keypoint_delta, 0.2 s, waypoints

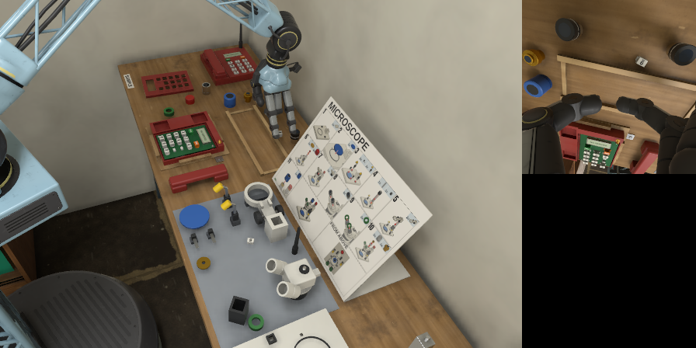R 50 847 1091, -14 99 6, 50 12 -86, 18, tips 0 -22 158, 30 123 158, 0 20 161, -30 122 159. Base. Camera 933, 4 72 69, 100 -5 0

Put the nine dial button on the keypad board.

R524515494531507490516498473t500500500i500502498m500500500r500503496 B500500500
